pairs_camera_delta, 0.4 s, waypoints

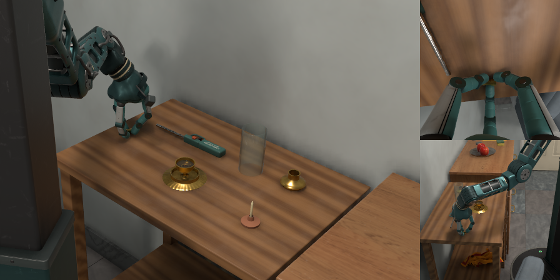R -202 -26 1570, -5 85 52, -98 6 -18, 14, tips 0 -12 152, 14 8 152, -15 9 153. Base. Camera 812, 5 -86 -52

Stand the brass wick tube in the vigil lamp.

position x=+0 y=-6 z=-4 rotation rx=-0.1 ry=+0.0 rz=+0.0 grip=-14 thumb thumb_x=+0 thumb_y=+2 thumb_z=-2 index index_x=-8 index_y=-3 index_z=-3 middle middle_x=+10 middle_y=-5 middle_z=-4 | base forward=+0 left=+0 turn_left=+0.0
